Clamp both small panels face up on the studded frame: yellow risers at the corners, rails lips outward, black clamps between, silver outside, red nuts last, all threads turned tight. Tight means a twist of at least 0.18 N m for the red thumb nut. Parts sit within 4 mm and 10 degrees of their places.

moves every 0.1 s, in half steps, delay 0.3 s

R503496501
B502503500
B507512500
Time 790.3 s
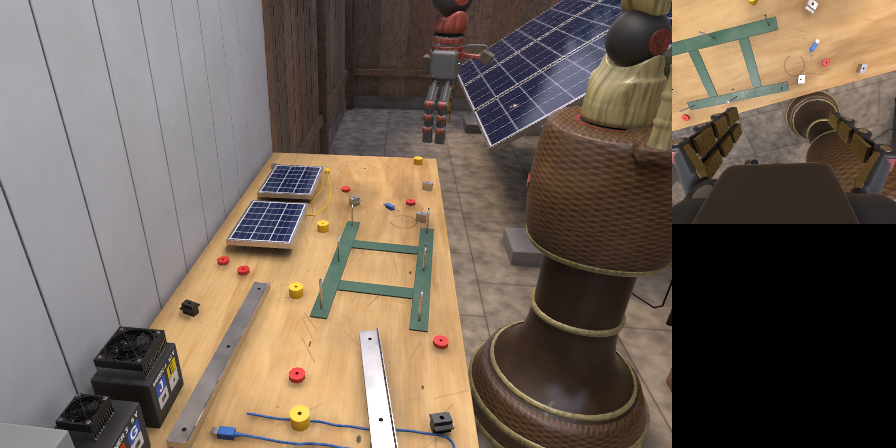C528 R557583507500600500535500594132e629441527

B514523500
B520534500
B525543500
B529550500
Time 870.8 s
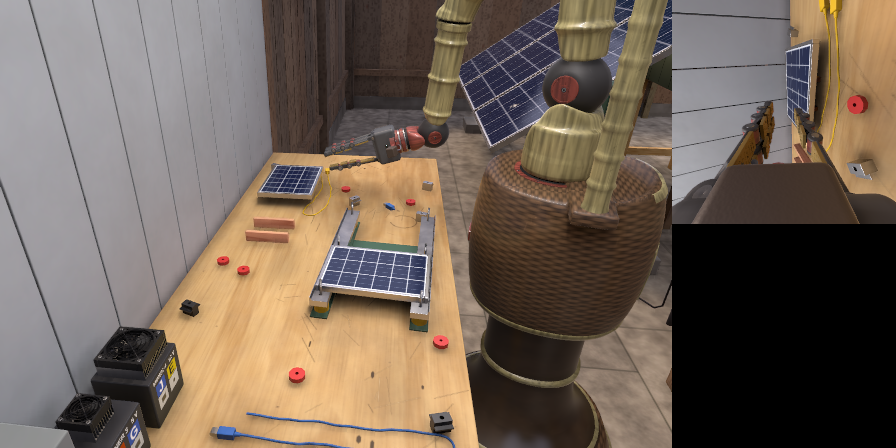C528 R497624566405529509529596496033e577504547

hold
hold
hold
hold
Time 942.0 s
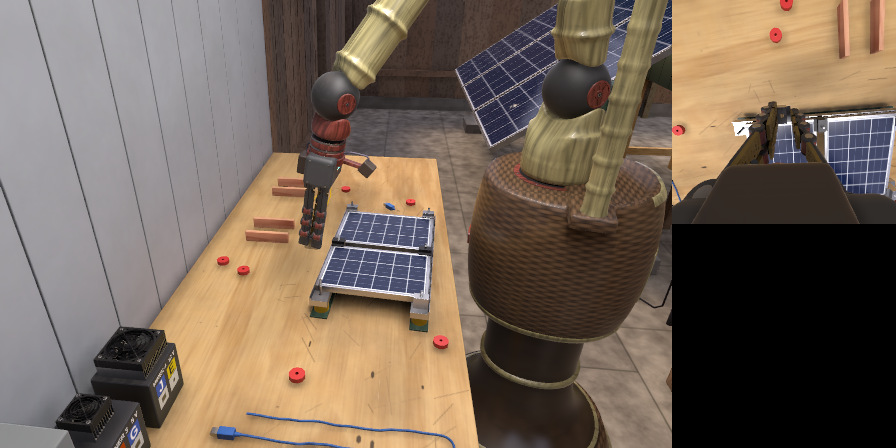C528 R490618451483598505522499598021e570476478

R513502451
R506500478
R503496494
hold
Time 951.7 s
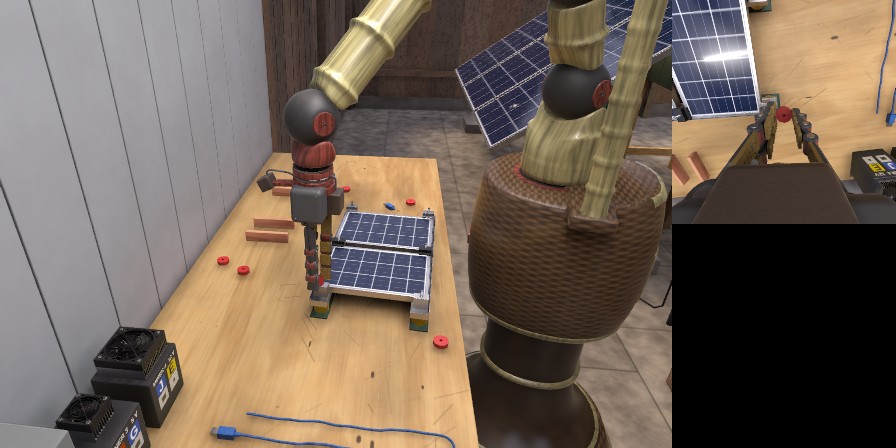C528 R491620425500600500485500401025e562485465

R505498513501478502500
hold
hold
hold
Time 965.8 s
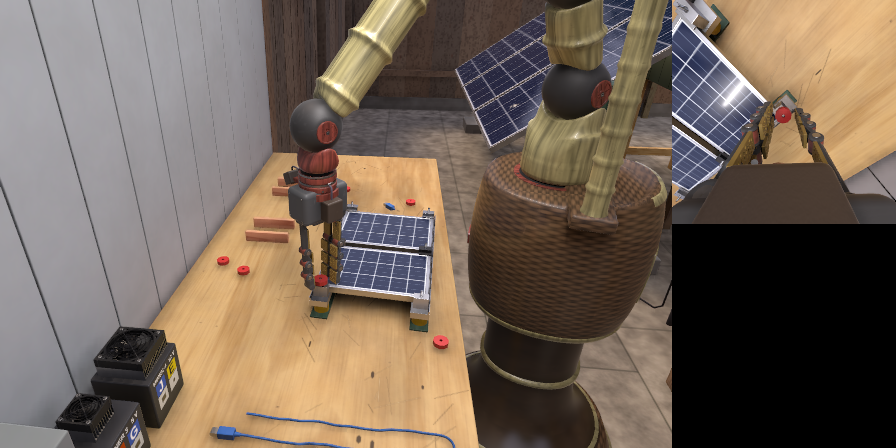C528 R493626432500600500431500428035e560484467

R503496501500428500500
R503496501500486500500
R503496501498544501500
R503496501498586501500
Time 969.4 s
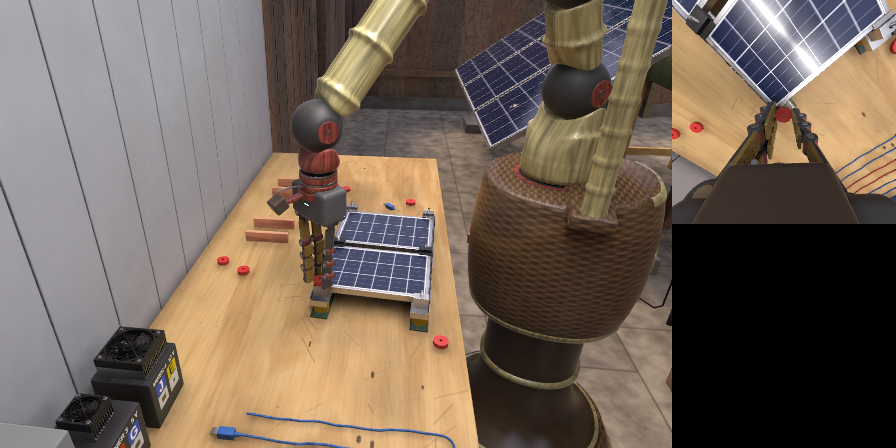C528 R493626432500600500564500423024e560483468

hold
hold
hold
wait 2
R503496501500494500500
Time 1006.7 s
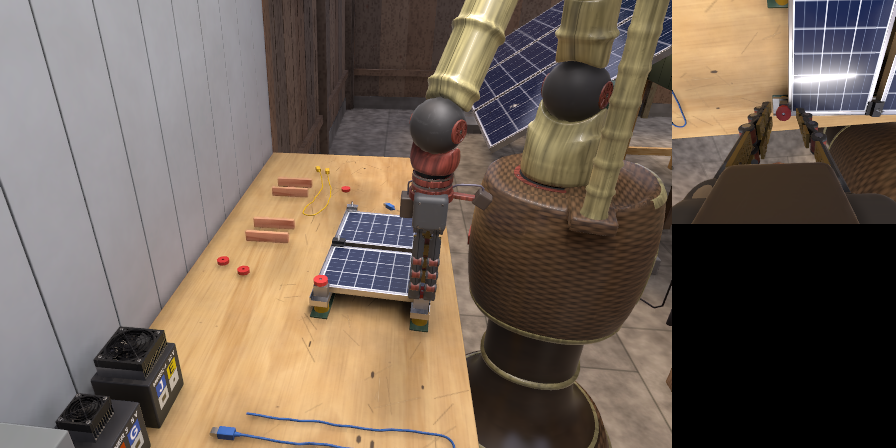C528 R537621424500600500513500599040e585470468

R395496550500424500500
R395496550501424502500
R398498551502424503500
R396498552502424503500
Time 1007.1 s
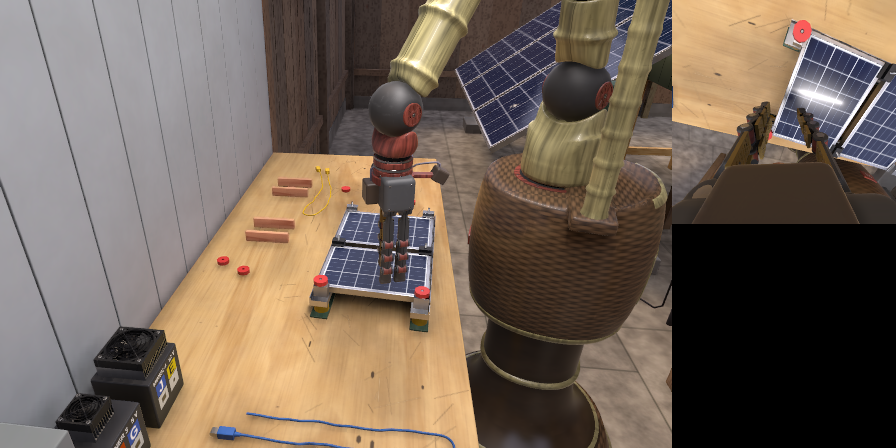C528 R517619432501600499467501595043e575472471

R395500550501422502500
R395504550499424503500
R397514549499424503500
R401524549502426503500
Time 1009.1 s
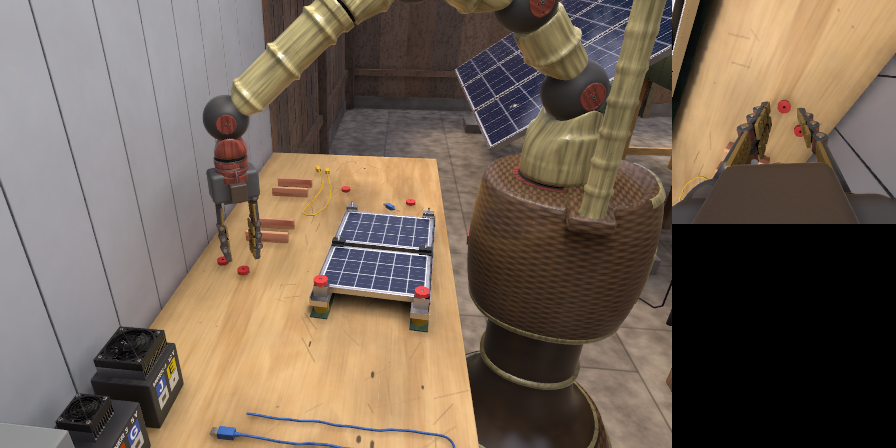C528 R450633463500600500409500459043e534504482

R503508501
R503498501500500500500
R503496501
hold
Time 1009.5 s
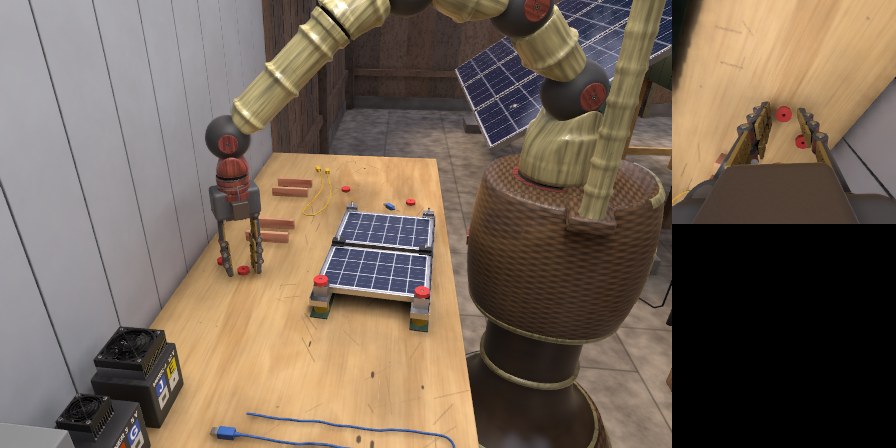C528 R450641463500600500409500459042e532507482

hold
hold
hold
R504480502
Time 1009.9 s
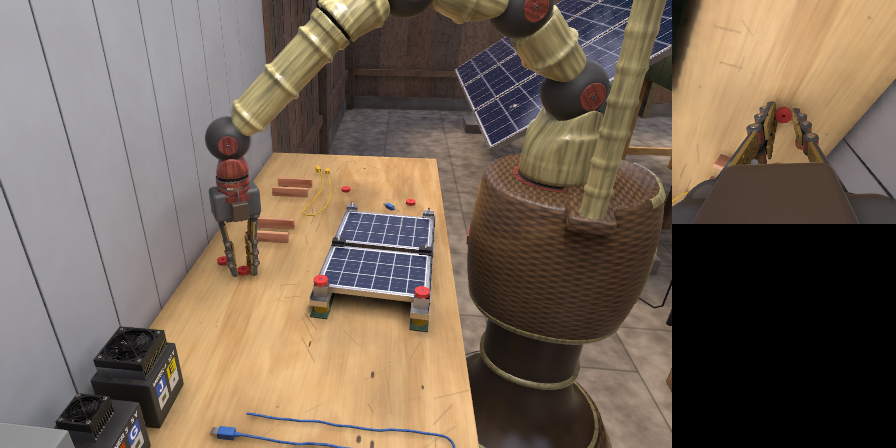C528 R450641463500600500409500459025e532508481

R508464502500496500500
R526446505500484500500
R549440508500470500500
R575444514500454500500
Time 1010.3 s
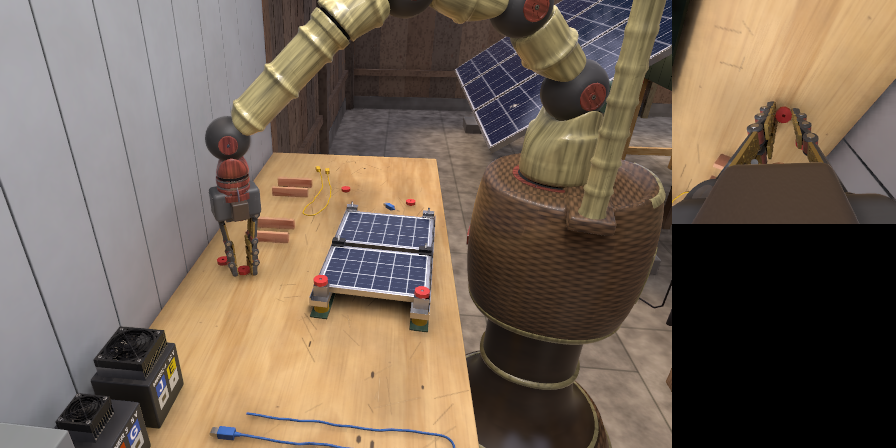C528 R450639463500600500409500458024e533505482

R597454520500442500500
R605460522499436498500
R605462522501434497500
R605466522501432497500
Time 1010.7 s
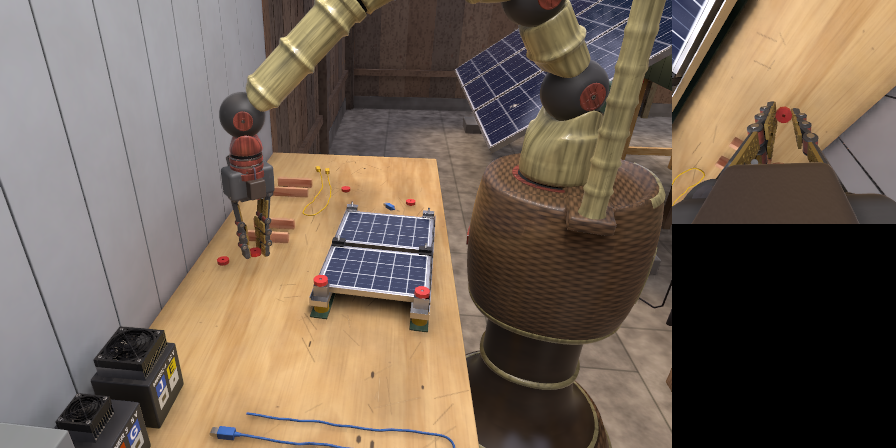C528 R462628465499600500423499436024e545490484

R604472520501434497500
R594482519501440497500
R582494517502448499500
R561500513502462499500
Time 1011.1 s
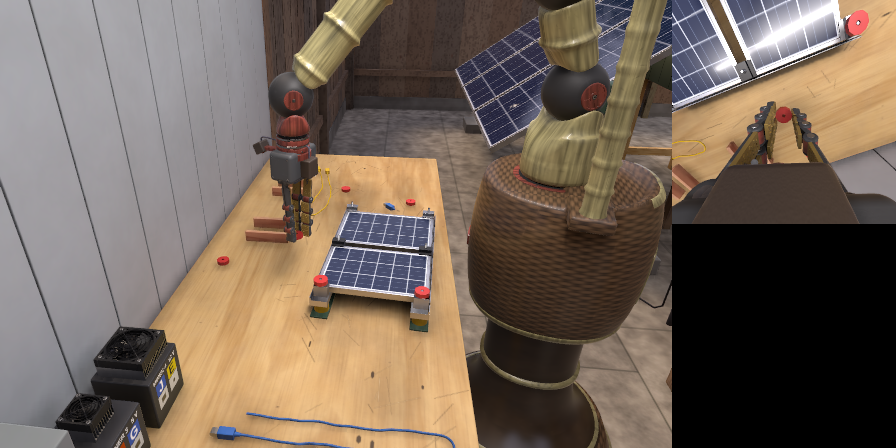C528 R484621470499600499463499407024e561477487

R540502509499476498500
R519500505499488498500
hold
hold
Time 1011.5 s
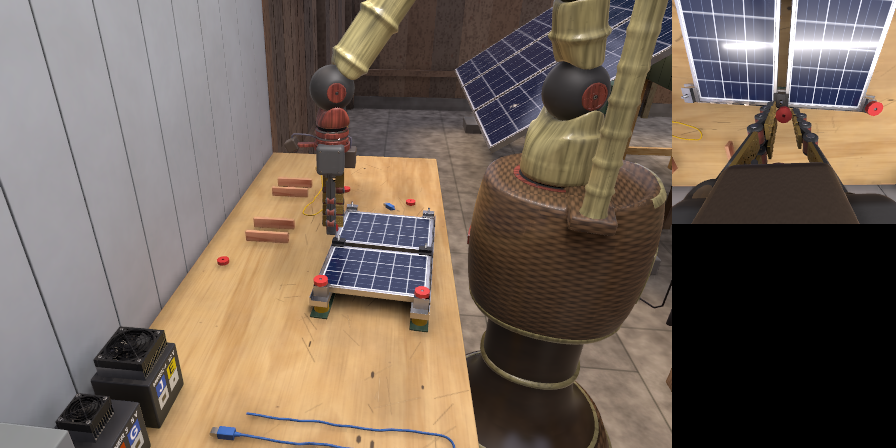C528 R499620473499600500494500400024e568473488

hold
R503504501e484500496
R504512502
R503516501
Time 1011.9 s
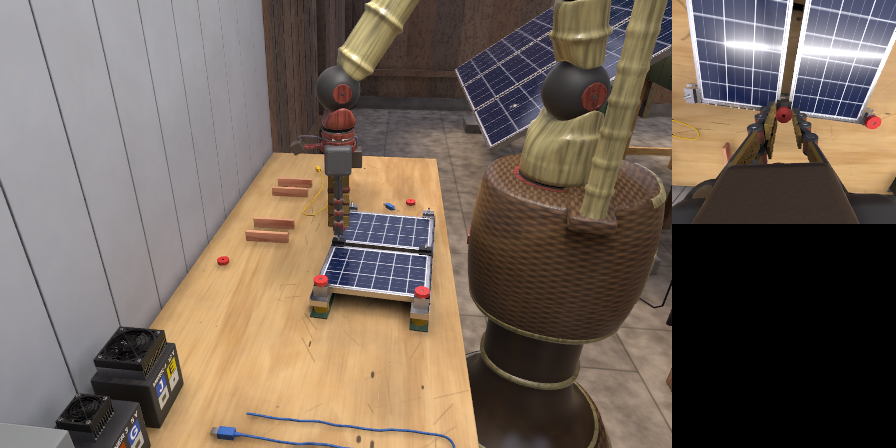C528 R501621473500600500499500400024e568473489

R504516502
R503506501
hold
hold
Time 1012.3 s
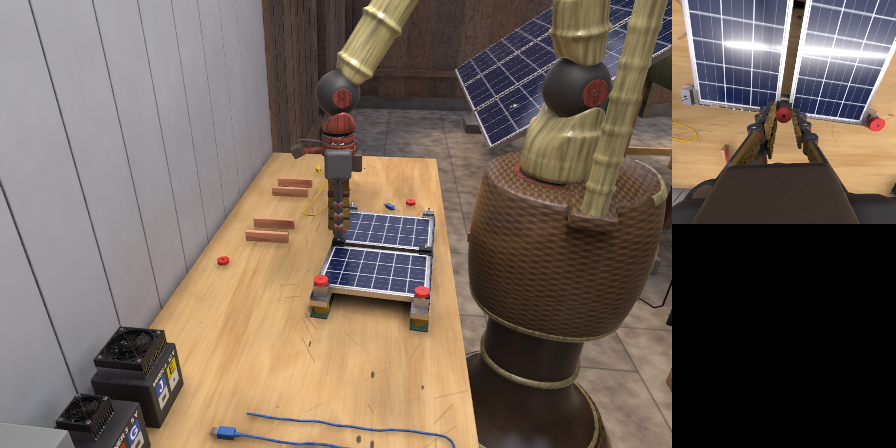C528 R501624473500600500499500400024e565474488

R503500501500498500500
R503504501500504500500
R504502500500530500500
R503500501500560500500
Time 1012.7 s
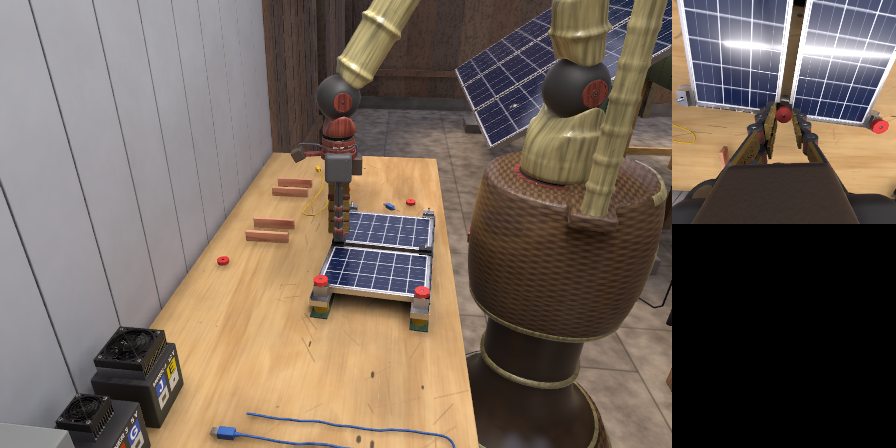C528 R501625473500600500499500400024e565474488

R503500501500588500500
R503500501500610500500
R503500501500620500500
R503500501500620500500
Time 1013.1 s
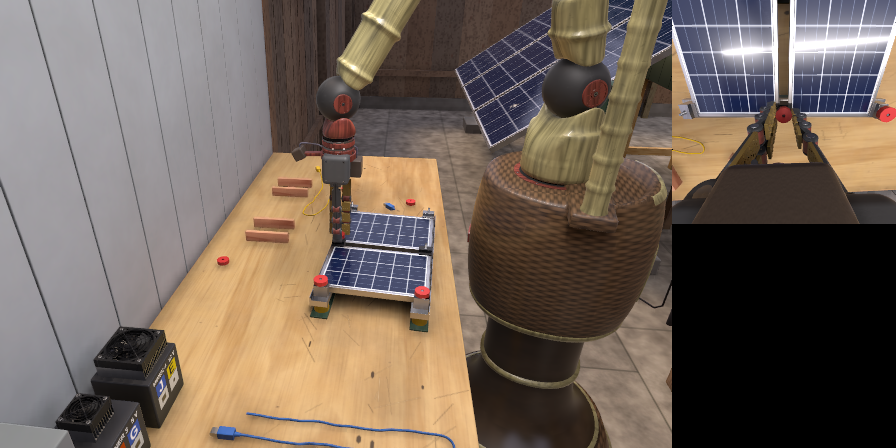C528 R501625473500600500470500405024e565474488

R502500499500620500500
R502500499500622500500
R502500499500622500500
R502500499500622500500
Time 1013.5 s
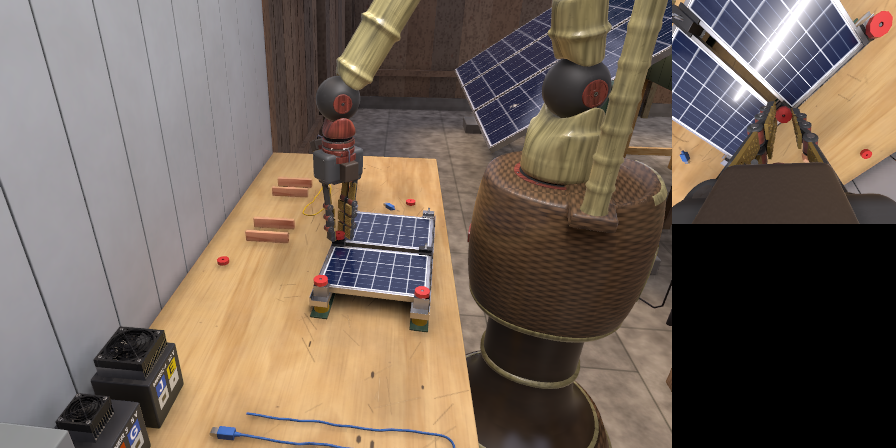C528 R501625473500600500408500460024e565474488

R502500499500622500500
R502500499500620500500
R502500499500620500500
R502500499500622500500
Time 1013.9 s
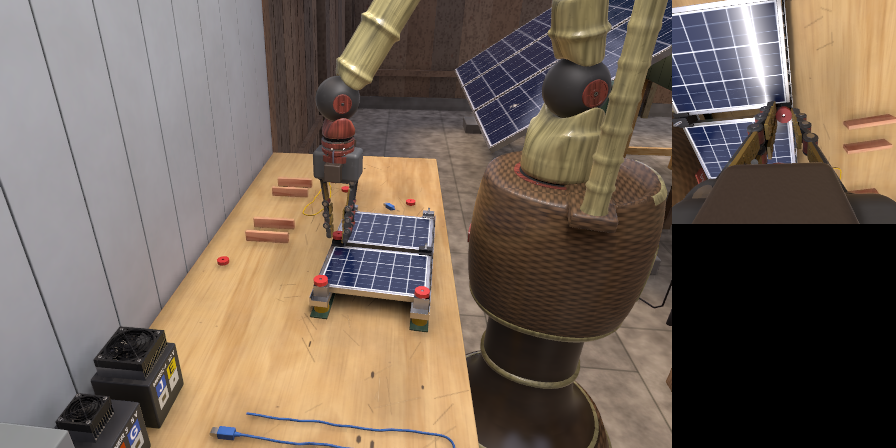C528 R501625473500600500411500546024e565474488

R502500499500622500500
R502500499500622500500
R502500499500622500500
R502500499500620500500
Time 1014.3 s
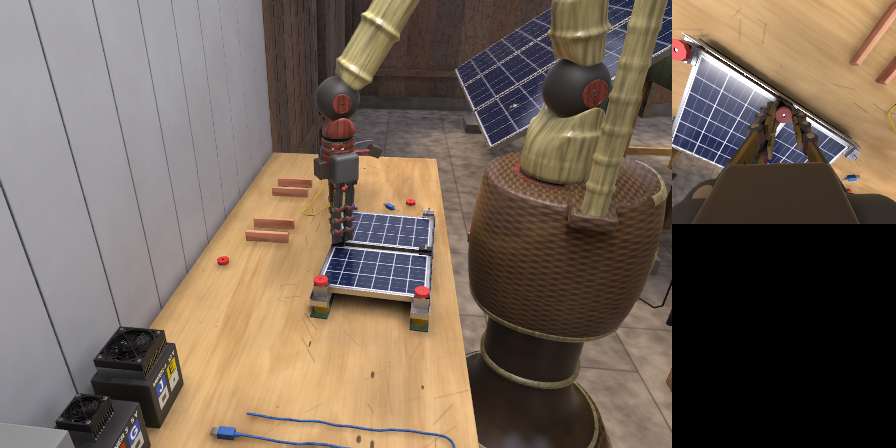C528 R501625473500600500469500595024e565474488

R502500499500620500500
R502500499500622500500
R502500499500622500500
R502500499500620500500
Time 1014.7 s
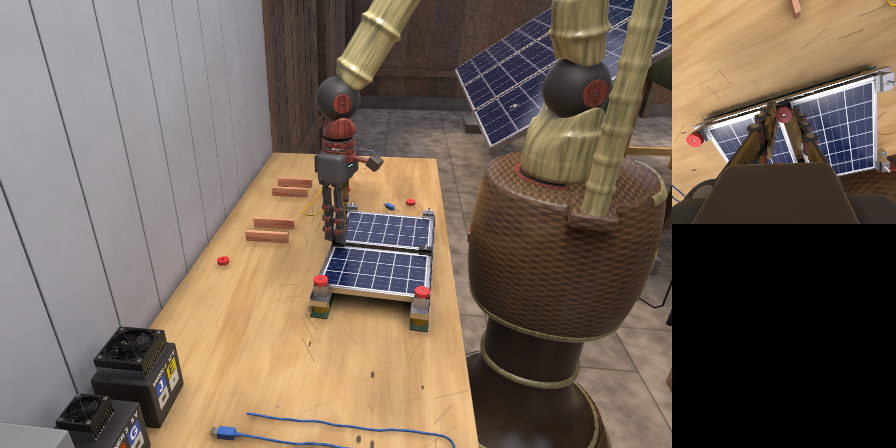C528 R501625473500600500553500585024e565474488

R502500499500620500500
R503500501500622500500
R503500501500622500500
R503500501500618500511
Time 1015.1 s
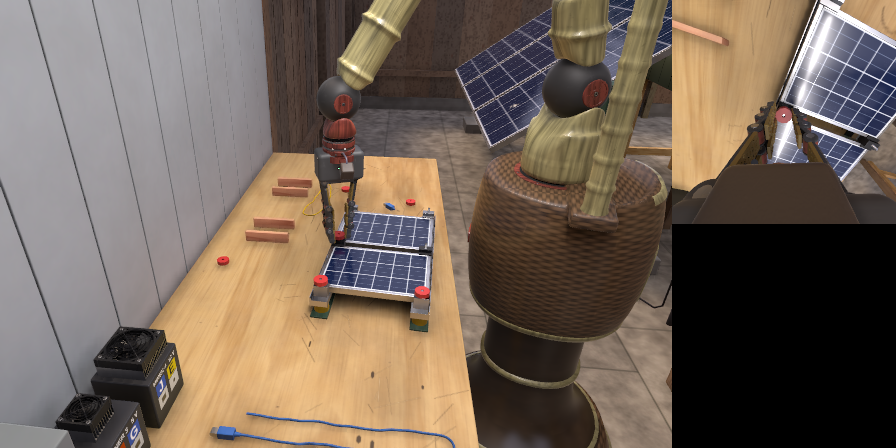C528 R501625473500600500600500502024e565474488

R503500501500602500500
R503500501500580500500
R503500501500546500500
hold
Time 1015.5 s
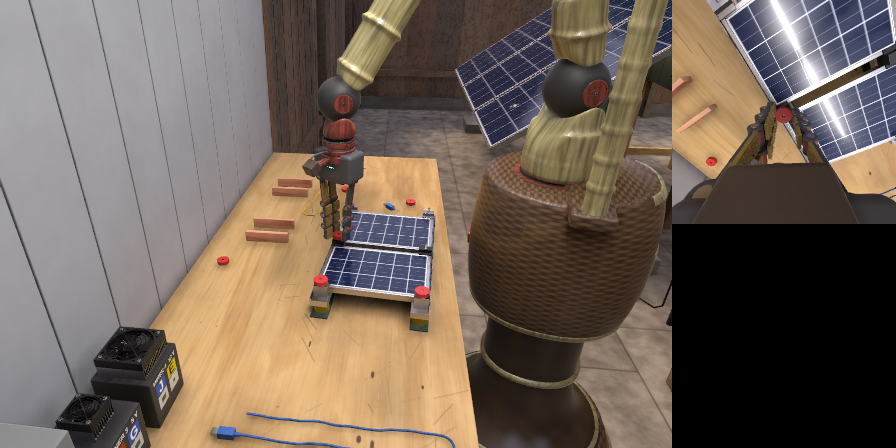C528 R501625473500600500566500425024e565474488

hold
hold
hold
hold
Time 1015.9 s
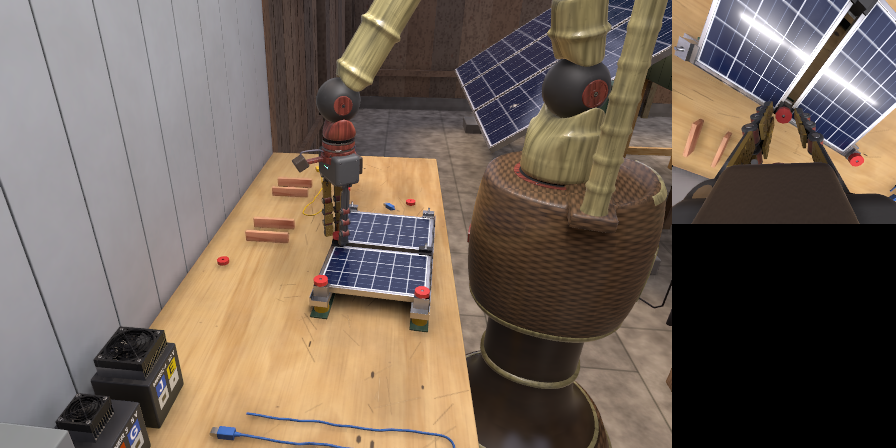C528 R501626473500600500543500410035e565474488

R503498501500470500500
R503496501500438500500
R503496501500410500500
R503496501500392500500
R503496501500382500500
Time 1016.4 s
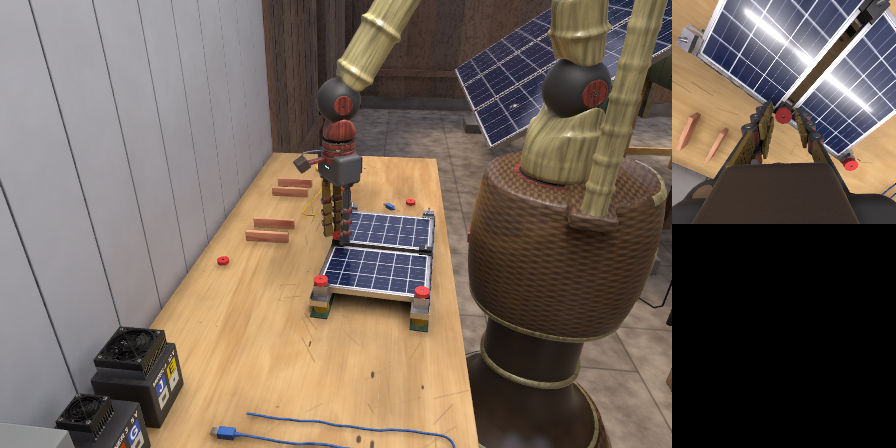C528 R501626473500600500556500417035e565474488

R501496502500380500500
R501496502500380500500
R501496502500380500500
R503496501500380500500
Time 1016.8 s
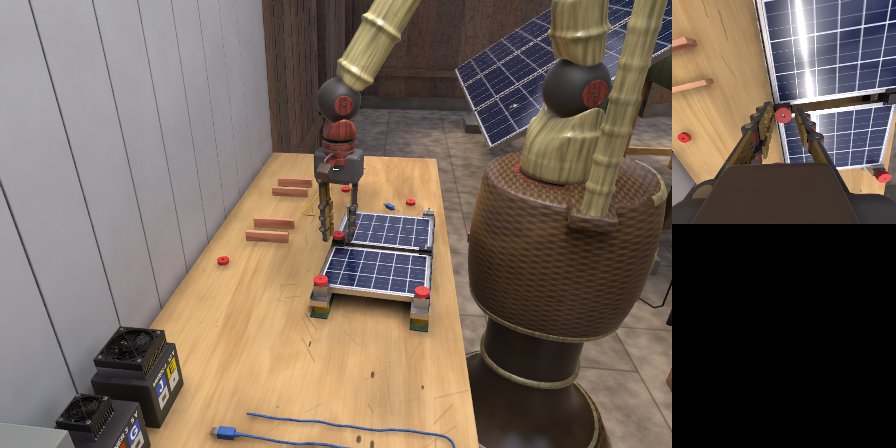C528 R501626473500600500598500482035e565474488

R503496501500380500500
R503496501500380500500
R501496502500380500500
R501496502500380500500
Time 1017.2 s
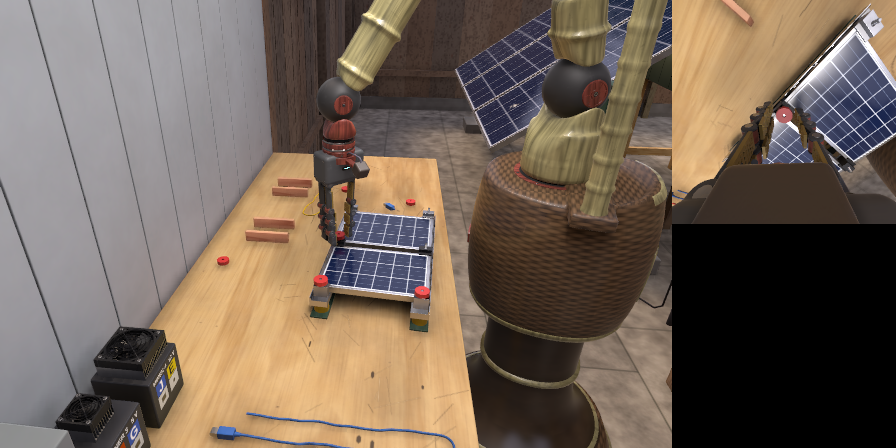C528 R501626473500600500569500573035e565474488

R503496501500380500500
R503496501500382500500
R503496501500382500500
R501496502500380500500
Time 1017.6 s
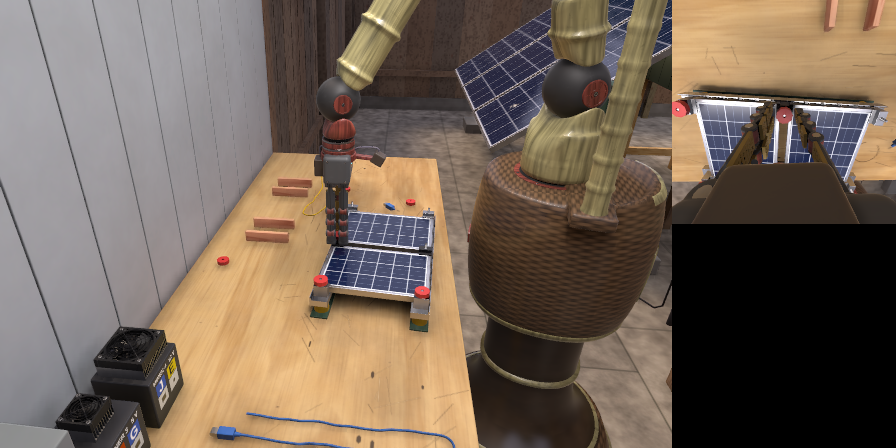C528 R501626473500600500487500599035e565474488

R501498502500380500500
R503498501500380500500
R503496501501380502500
R503494501501380502500
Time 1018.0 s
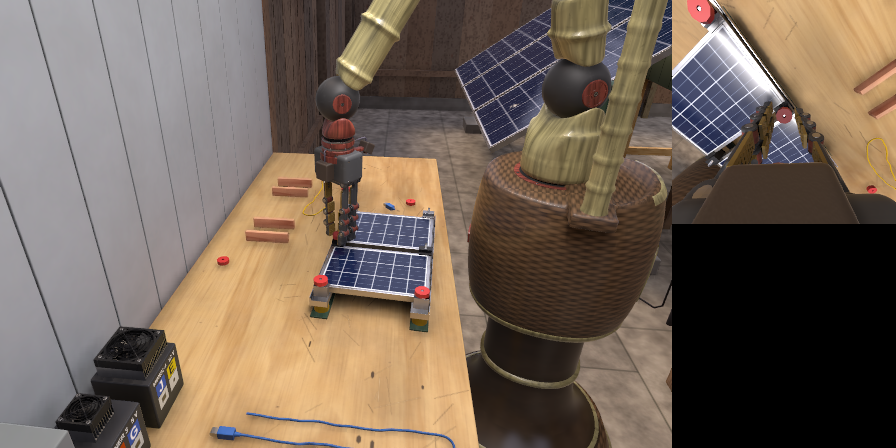C528 R501626473500600500415500553035e565474488

R503496501500380500500
R503496501500380500500
R503496501500380500500
R503496501500380500500
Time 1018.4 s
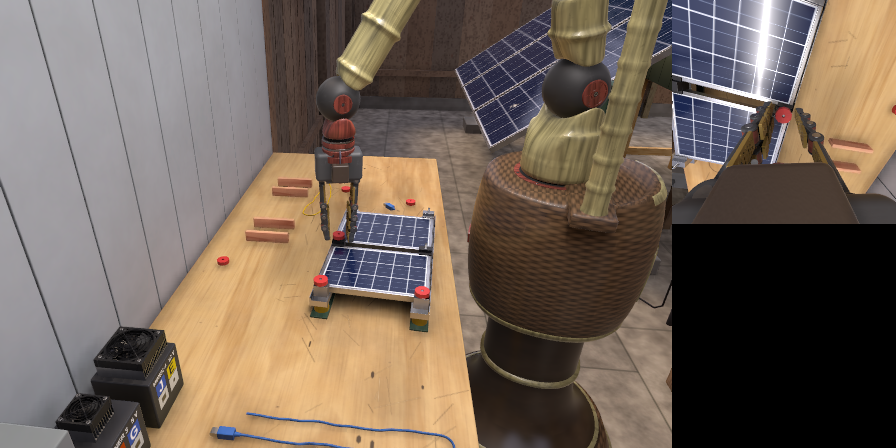C528 R501625473500600500402500478035e565474488

R503496501500384500479
R503496501498400501500
R503496501498428501500
R503496501500486500500
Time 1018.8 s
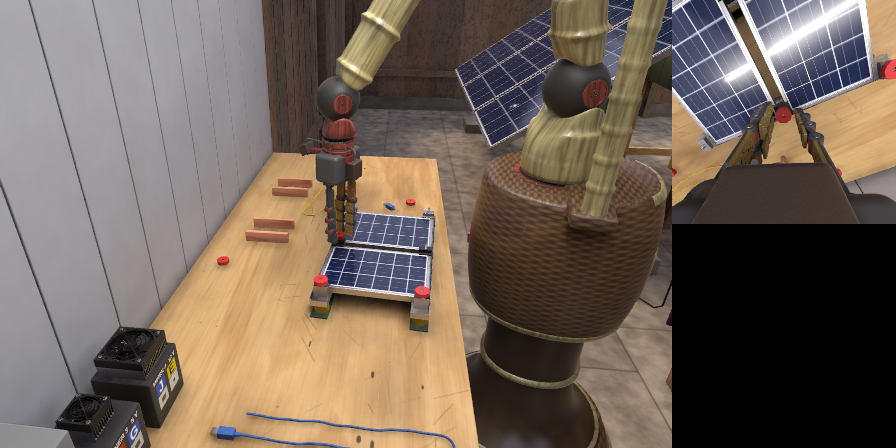C528 R501625473500600500464500407035e565474488

R501496502500544500500
R501498502500586500500
R500498500500608500500
R500498500500618500500
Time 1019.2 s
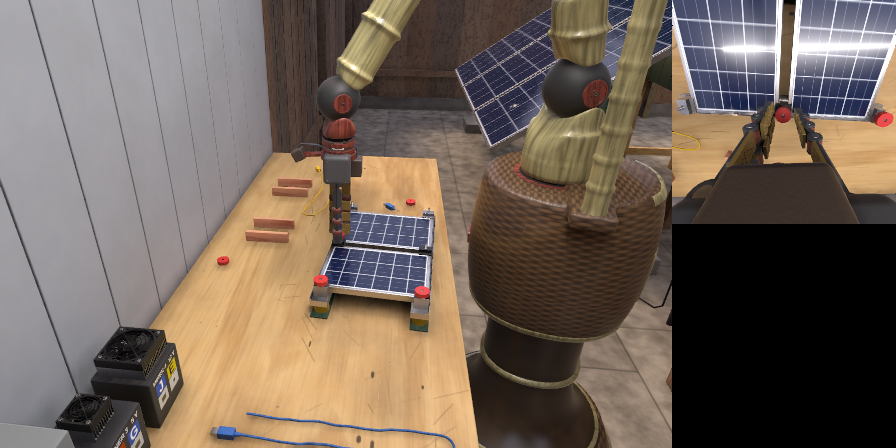C528 R501625473500600500479500402027e565474488

R500498500500620500500
R500498500500622500500
R500498500500622500500
R501498502500620500500
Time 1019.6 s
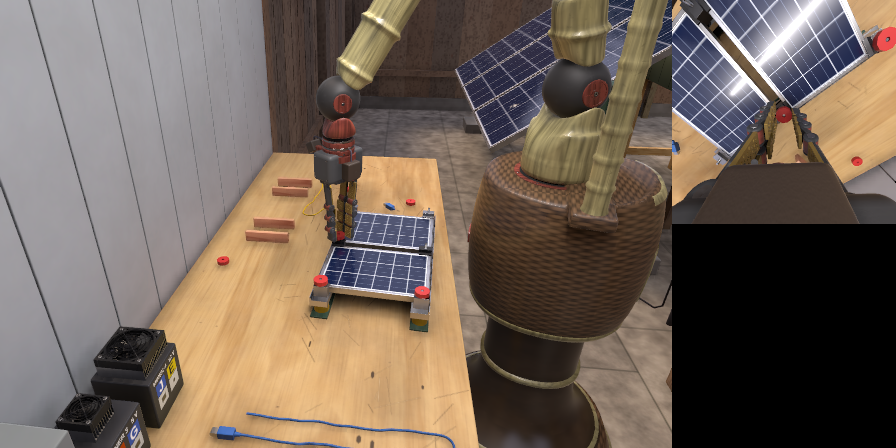C528 R501625473500600500419500441024e565474488

R501498502500620500500
R501498502500620500500
R501498502500620500500
R503498501500620500500
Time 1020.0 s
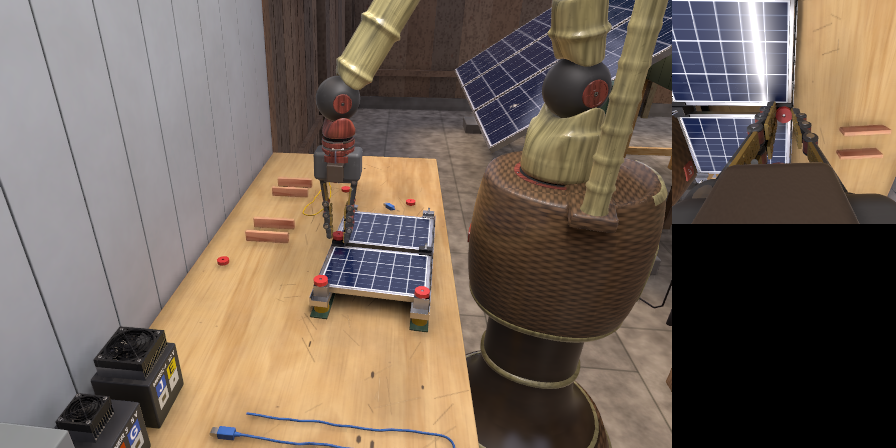C528 R501625473500600500403500525024e565474488

R503498501500620500500
R503498501500620500500
R503498501500620500500
R503498501500620500500
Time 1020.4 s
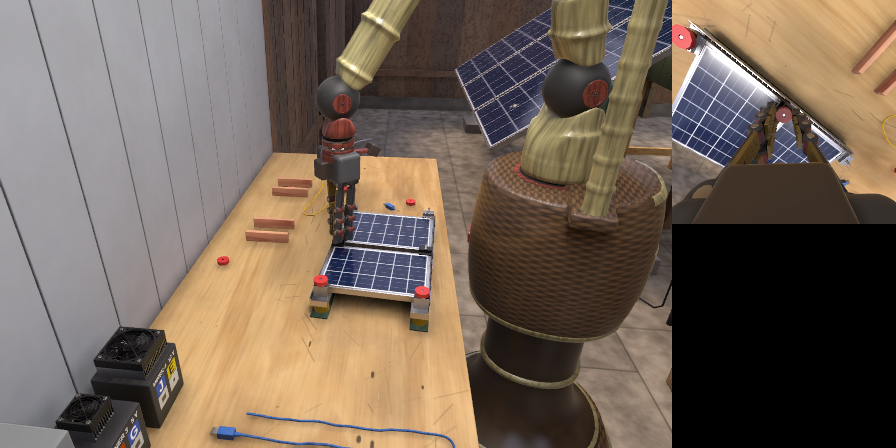C528 R501625473500600500469500595024e565474488

R503498501500620500500
R503498501500620500500
R504498500500620500500
R504498500500620500500
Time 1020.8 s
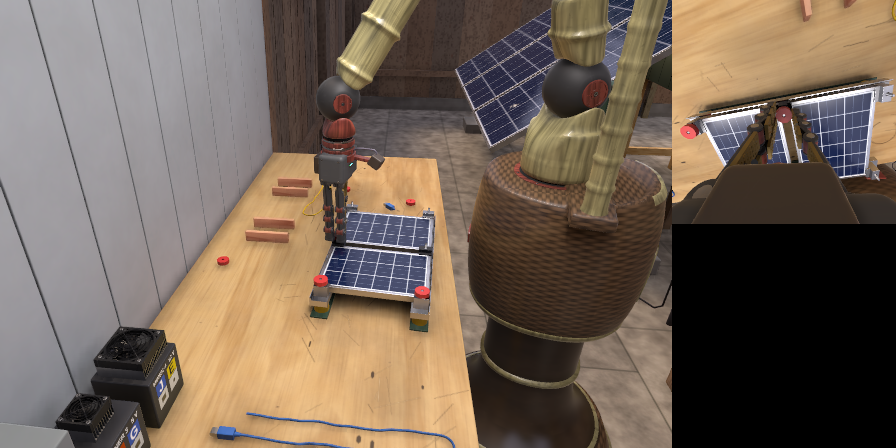C528 R501625473500600500544500590024e565474488

R504498500500620500500
R503498498500620500500
R503498498500618500500
R503498498500618500500
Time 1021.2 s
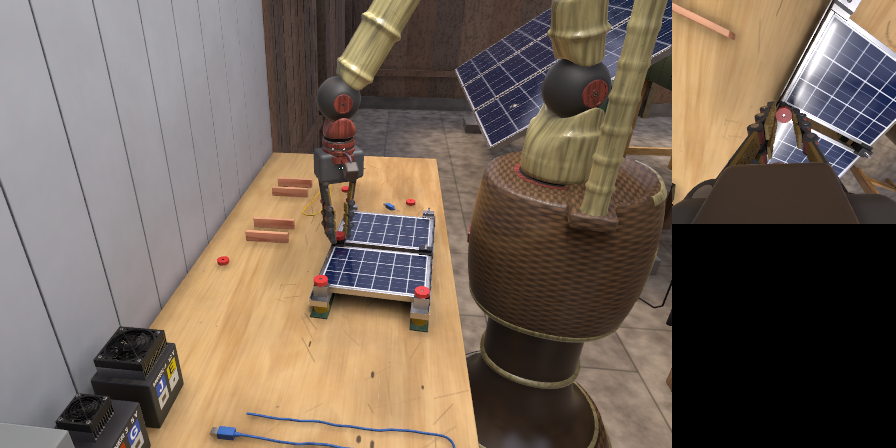C528 R501625473500600500599500512024e565474488

R502498499500616500511
R502498499500602500500
R502498499500578500500
R502498499500544500500
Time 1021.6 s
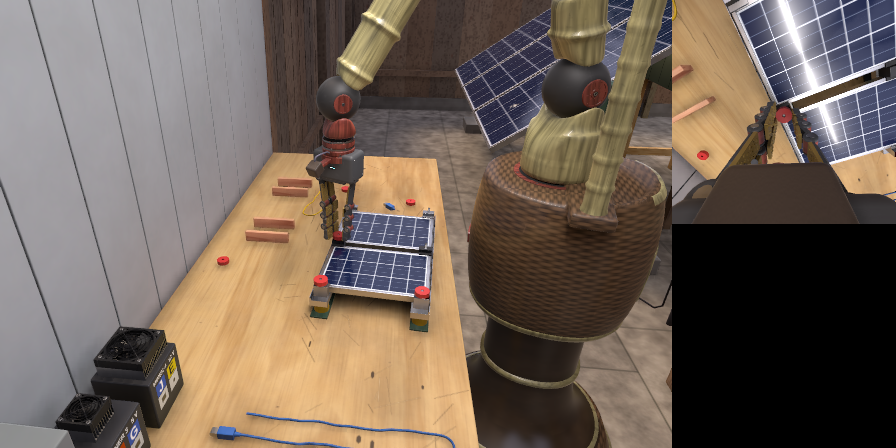C528 R501625473500600500573500432024e565474488

hold
hold
hold
hold
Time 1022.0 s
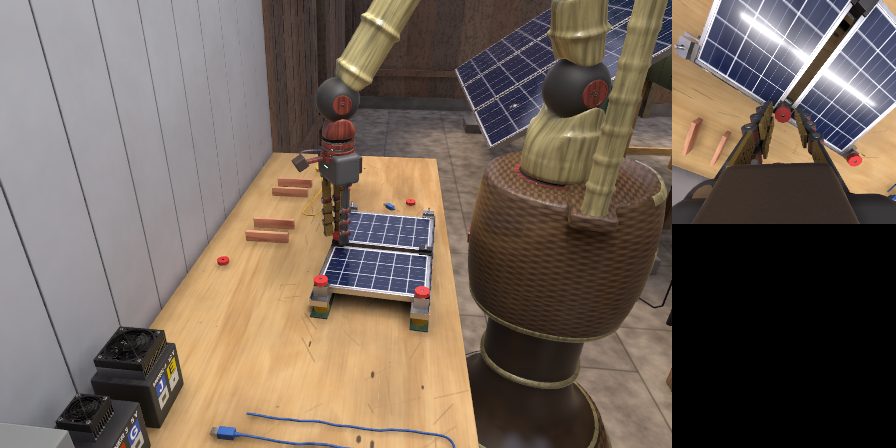C528 R501626473500600500543500410035e565474488

hold
R503496501498472501500
R503496501498438501500
R504496502500410500500
R504498502500392500500
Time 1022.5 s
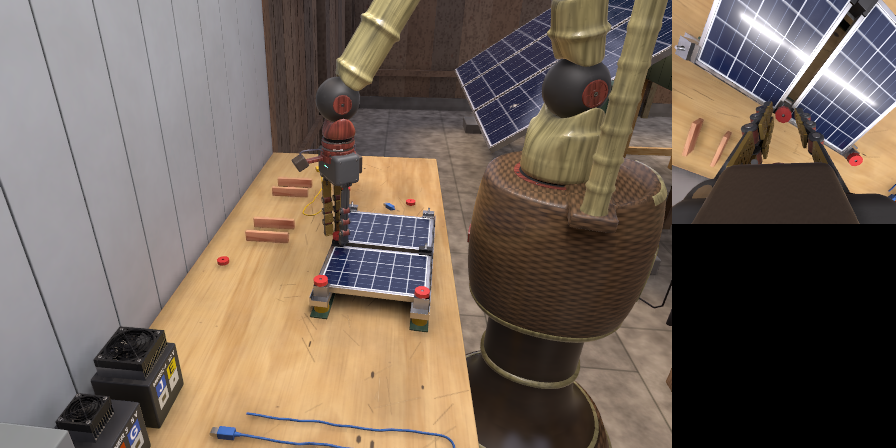C528 R501626473500600500545500411035e565474488

R503498501500382500500
R503496501500380500500
R501496502500380500500
R501496502500380500500
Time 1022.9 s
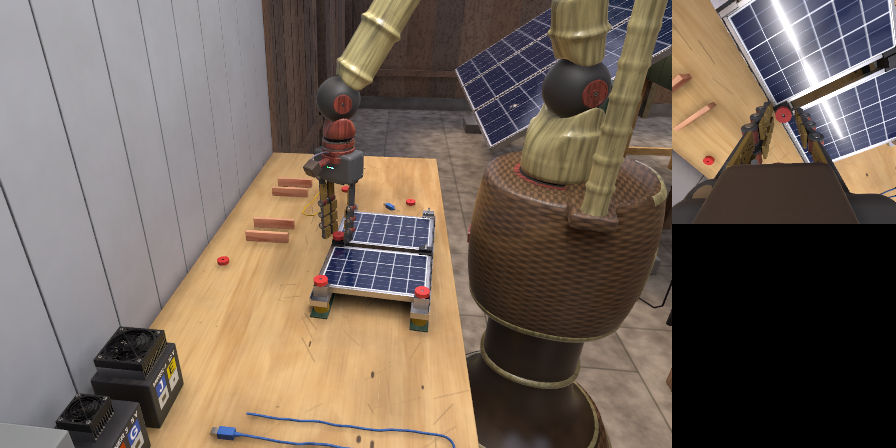C528 R501626473500600500592500461035e565474488

R502496503500380500500
R503496501498380501500
R503496501498380501500
R501496502500382500500
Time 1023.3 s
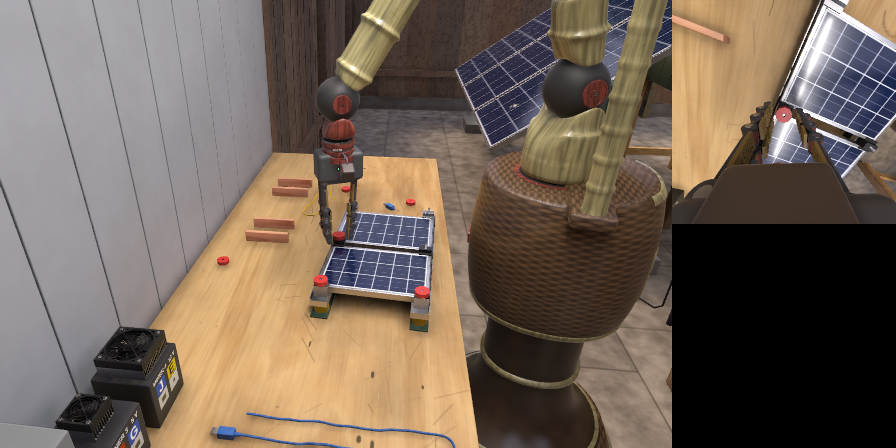C528 R501626473501600500593499537035e565474488

R501496502501382502500
R501496502500380500500
R503496501500380500500
R501496502500380500500
